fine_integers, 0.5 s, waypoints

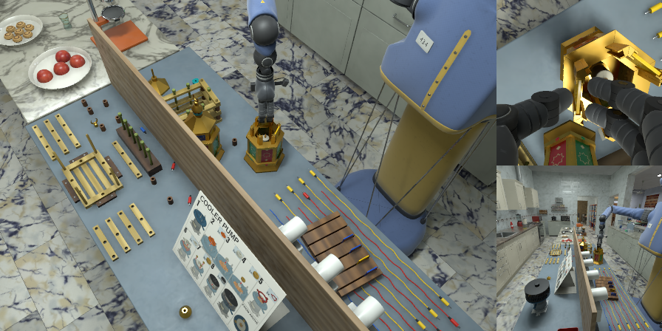R 582 -306 1017, 3 8 -100, 44 89 9, 14, tips 0 -18 176, 15 18 178, -15 18 178. Base. Camera 1185 537 2202, -30 -47 -83, -85 53 0
58220,-30615,101665,7139,30464,1344,1354,0,-1831,17646,1517,1780,17784,-1517,1766,17819,0,0,0

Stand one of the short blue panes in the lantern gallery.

58187,-30104,103468,7070,30488,1356,1848,0,-2096,17647,1517,1930,17784,-1517,1966,17819,1,3,3
